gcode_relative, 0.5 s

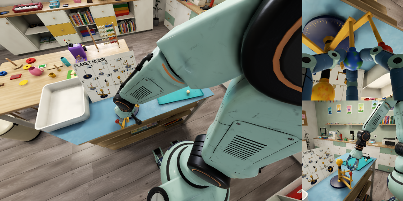R 305 243 182, 25 21 -95, 3 97 22, 22, tips 0 -18 145, 16 10 145, -18 9 146. Base. Camera 38 186 705, 48 -19 -86, -36 -93 0

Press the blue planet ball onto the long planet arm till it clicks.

G91 G1 X-5.0 Y0.6 Z-3.0 A0.0 B0.1 C-0.5 S37.3
M100 (thumb) 0.0 -37.5 17.5
M100 (index) 40.9 23.8 26.9
M100 (middle) -44.9 24.8 30.0
